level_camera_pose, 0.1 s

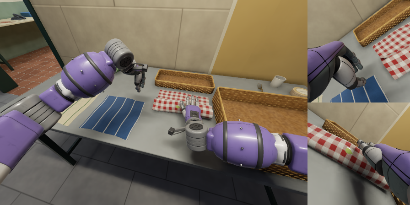R 167 457 383, 12 88 46, 22 -47 85, 30, tips 55 104 75, 27 144 97, 4 153 102, -18 145 98. L -66 337 469, 1 100 0, -25 0 -97, 22, tips 15 -28 124, 21 -65 126, 4 -65 125, -12 -66 122. Base. Head 14 43. Camera 471, 0 68 73, 100 0 0
R542614346512588546522453585030t500500500i500500500m500500500r500500500 L484584367501600500475500403022t500500500i500500500m500500500r500500500 B500500500 E500500

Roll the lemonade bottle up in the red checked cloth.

R541615341512588546522453585030 L484584367500600500475500403023t500501500m500499501r500501500
